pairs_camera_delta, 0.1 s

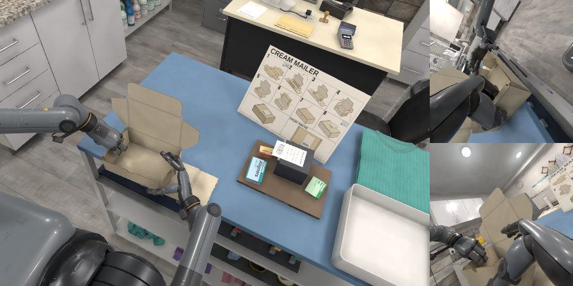R -185 95 960, -93 -27 25, 33 -90 28, 96, tips 17 -17 119, 29 109 122, 6 111 122, -18 112 119. L -352 20 1037, -3 33 94, -91 -40 11, 5, tips 16 -38 122, 25 -61 124, 6 -60 123, -14 -43 56. Base. Camera 1767, 12 -62 -78

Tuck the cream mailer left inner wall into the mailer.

R: position x=+0 y=+0 z=+0 rotation rx=-0.1 ry=-0.1 rz=+0.1 thumb thumb_x=+0 thumb_y=+0 thumb_z=+0 index index_x=+0 index_y=+3 index_z=-1 middle middle_x=+0 middle_y=+0 middle_z=+0 ring ring_x=+0 ring_y=+0 ring_z=+0 | L: position x=-2 y=+4 z=+6 grip=-5 thumb thumb_x=+3 thumb_y=-16 thumb_z=-6 index index_x=-1 index_y=+10 index_z=-4 middle middle_x=+0 middle_y=+10 middle_z=-5 ring ring_x=+0 ring_y=+0 ring_z=+0 | base forward=+0 left=+0 turn_left=+0.0
